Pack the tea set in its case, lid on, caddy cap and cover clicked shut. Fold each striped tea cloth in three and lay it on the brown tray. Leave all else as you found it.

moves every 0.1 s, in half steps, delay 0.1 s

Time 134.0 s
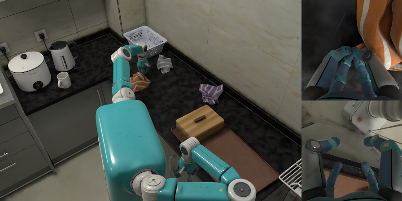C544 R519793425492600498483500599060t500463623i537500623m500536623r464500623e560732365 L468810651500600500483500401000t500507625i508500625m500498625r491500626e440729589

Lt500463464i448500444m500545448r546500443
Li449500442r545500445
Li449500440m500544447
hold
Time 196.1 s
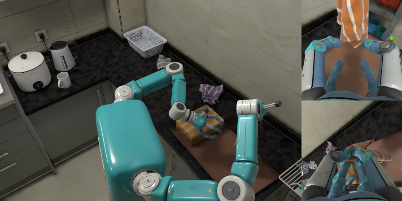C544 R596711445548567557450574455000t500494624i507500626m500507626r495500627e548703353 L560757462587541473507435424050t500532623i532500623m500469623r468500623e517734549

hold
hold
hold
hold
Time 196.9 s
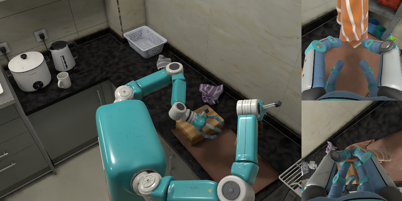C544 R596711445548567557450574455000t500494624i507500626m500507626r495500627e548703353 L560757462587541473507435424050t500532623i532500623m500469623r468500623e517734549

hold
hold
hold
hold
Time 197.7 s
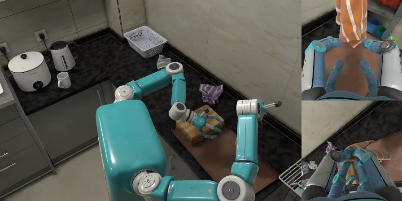C544 R596711445548567557450574455000t500494624i507500626m500507626r495500627e548703353 L560757462587541473507435424050t500532623i532500623m500469623r468500623e517734549

hold
hold
hold
hold
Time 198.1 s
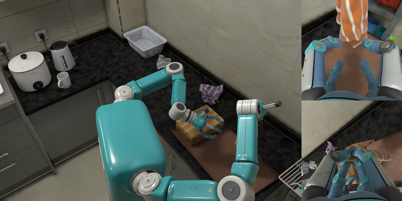C544 R596711445548567557450574455000t500494624i507500626m500507626r495500627e548703353 L560757462587541473507435424050t500532623i532500623m500469623r468500623e517734549

hold
hold
hold
hold
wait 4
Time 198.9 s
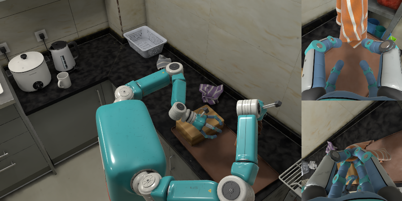C544 R596711445548567557450574455000t500494624i507500626m500507626r495500627e548703353 L560757462587541473507435424050t500532623i532500623m500469623r468500623e517734549

hold
hold
Re492488499
Re483474495
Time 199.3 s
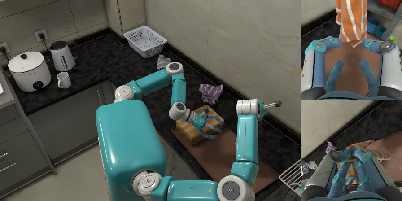C544 R596711445548567557450574455000t500494624i507500626m500507626r495500627e548703353 L560757462587541473507435424050t500532623i532500623m500469623r468500623e517734549

Re478466495
Re477466497 L496496498
Re479470497
Re478470499
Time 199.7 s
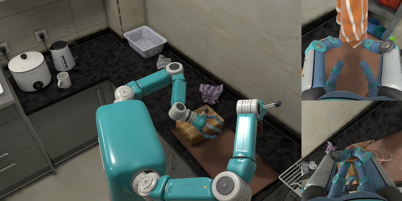C544 R596711445548567557450574455000t500494624i507500626m500507626r495500627e544696352 L560757462587541473507435424050t500532623i532500623m500469623r468500623e517734549

R498496499500502500500e479472502
R497496501500508500500
R497498503501516503500
R495500507505522504500
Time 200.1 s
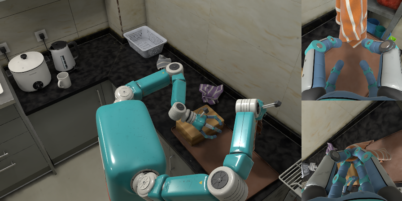C544 R596711446550567555448574457000t500494624i507500626m500507626r495500627e540691353 L560757462587541473507435424050t500532623i532500623m500469623r468500623e517734549

R495500511506528507500
R494498513506532507500
R494498513506534507500
R493500510505534509500e490474533
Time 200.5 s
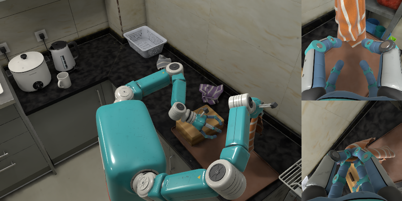C544 R596711448557568546436572473000t500494624i507500626m500507626r495500627e539688357 L560757462587541473507435424050t500532623i532500623m500469623r468500623e517734549

R495500511505534509500
R494498513506536507500
R494500513508536508500
R495500511508536506500
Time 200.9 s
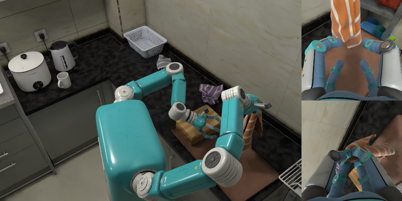C544 R595712450563570533427569494000t500494624i507500625m500507626r494500627e537683364 L560757462587541473507435424050t500532623i532500623m500469623r468500623e517734549

R495500511508534506500r549500441
R494500513508534506500
R494500513508536506500e490486544
R495500511509536504500e487486545
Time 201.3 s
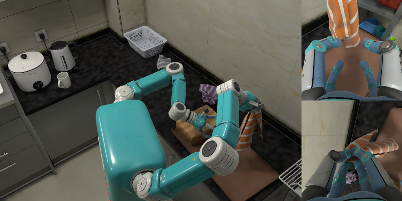C544 R594713453567572520426564518000t500495624i507500625m500507626r494500627e536680373 L560757462587541473507435424050t500532623i532500623m500469623r468500623e517734549

R495498511507534503500
R495500511507534503500
R494500513509534504500
R494500513509534504500
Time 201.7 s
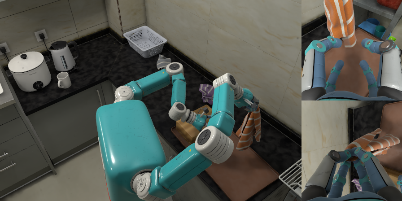C544 R594713455568573507431560541000t500495623i507500625m500507626r495500627e534678382 L560757462587541473507435424050t500532623i532500623m500469623r468500623e517734549

R495500511510536502500
R497500512508536501500i457500446
R497500512508534501500m500453443e490502548
R495502511510534502500e489502545
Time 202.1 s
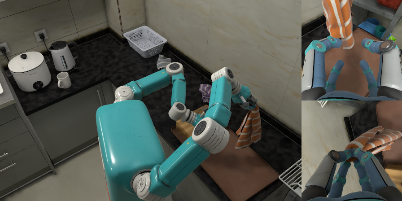C544 R593714457567574494444555562000t500495623i505500624m500507626r494500627e533679392 L560757462587541473507435424050t500532623i532500623m500469623r468500623e517734549

R495500511510534502500
R494498513509534500500
R497500512509534500500
R497500512509536500500
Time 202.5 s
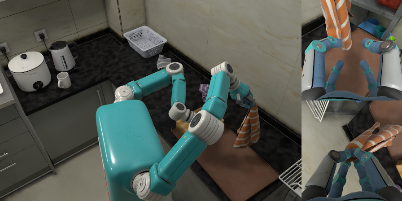C544 R593715460563576482462550578000t500494624i505500624m500507626r494500627e531680402 L560757462587541473507435424050t500532623i532500623m500469623r468500623e517734549

R497500512509536500500
R495500511509534500500
R496500509510534498500
R496500509508532497500i458500447
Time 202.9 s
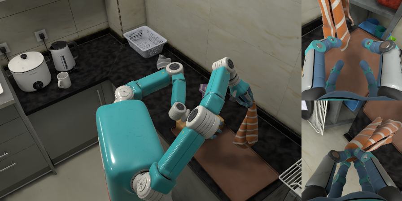C544 R592715462556578471484544588000t500494624i505500624m500507626r494500627e531685412 L560757462587541473507435424050t500532623i532500623m500469623r468500623e517734549

R498500510507528499500
R497498507504522500500
R497498503503514499500
R497498501
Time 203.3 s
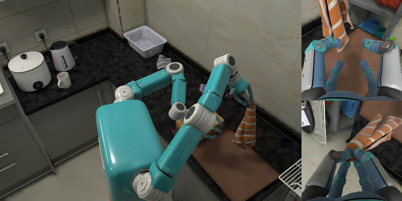C544 R592716464551579465501540592000t500494624i504500624m500507626r494500627e529691422 L560757462587541473507435424050t500532623i532500623m500469623r468500623e517734549

hold
hold
hold
hold
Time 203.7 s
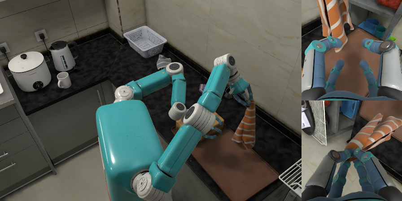C544 R592716464551579464503540592000t500494624i504500624m500507626r494500627e529692423 L560757462587541473507435424050t500532623i532500623m500469623r468500623e517734549

hold
hold
hold
hold
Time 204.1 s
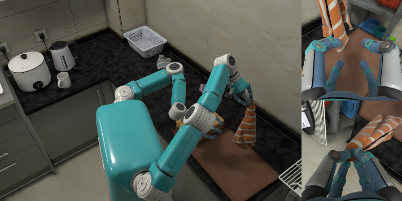C544 R592716464551579464502540592000t500494624i504500624m500507626r494500627e529692423 L560757462587541473507435424050t500532623i532500623m500469623r468500623e517734549

hold
hold
hold
hold
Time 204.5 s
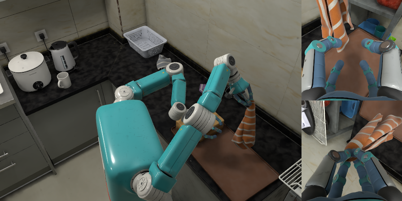C544 R592716464551579464502540592000t500494624i504500624m500507626r494500627e529692423 L560757462587541473507435424050t500532623i532500623m500469623r468500623e517734549

hold
hold
hold
hold
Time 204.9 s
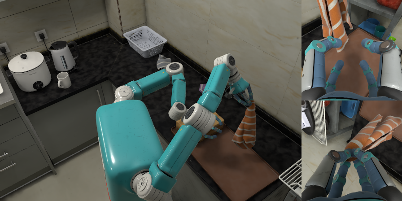C544 R592716464551579464502540592000t500494624i504500624m500507626r494500627e529692423 L560757462587541473507435424050t500532623i532500623m500469623r468500623e517734549

hold
hold
hold
hold
hold
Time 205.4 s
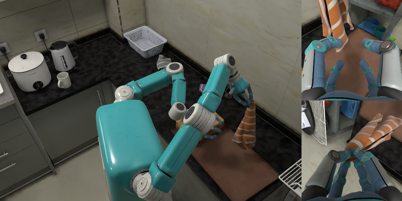C544 R592716464551579464502540592000t500494624i504500624m500507626r494500627e529692423 L560757462587541473507435424050t500532623i532500623m500469623r468500623e517734549

hold
Lt500499500i499500500m500501500r501500500
L503498497499496497500
L508500492501490494500
L514504489500484491500
L518504484499478488500
